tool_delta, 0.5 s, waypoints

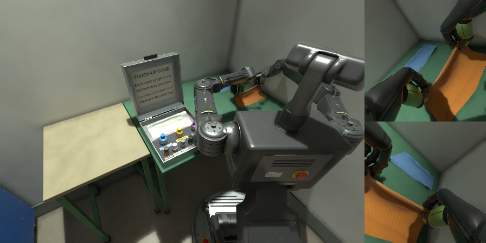R 520 642 1050, 4 100 2, -51 0 86, 0, tips 16 43 122, 22 57 125, 4 58 125, -13 54 122, -28 55 110. L 368 642 961, 7 100 0, 13 -1 -99, 2, tips 16 -42 122, 21 -57 125, 4 -62 124, -12 -57 121, -28 -58 109. Base. Camera 1497, 0 68 73, 100 1 0

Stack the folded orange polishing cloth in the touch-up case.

R545485406500500500501t500504499i499496499m500498499r500500500l500500500 L465532406500500500498t500497499i500504499m500499500r500500500l500500500 B500500500
